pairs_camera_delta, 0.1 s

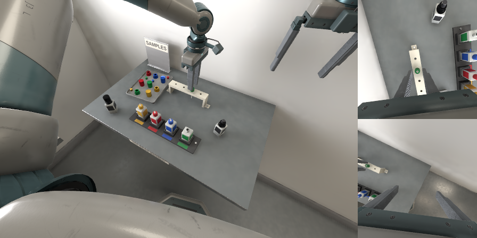R 364 -153 438, 0 58 81, 97 20 -14, 128. L 63 -156 650, 1 58 81, -54 69 -49, 34. Base. Camera 537, 0 -58 -81

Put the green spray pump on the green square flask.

R: position x=+0 y=+0 z=+0 rotation rx=+0.0 ry=+0.1 rz=+0.0 | L: position x=+0 y=+9 z=+12 | base forward=+0 left=+0 turn_left=+0.0
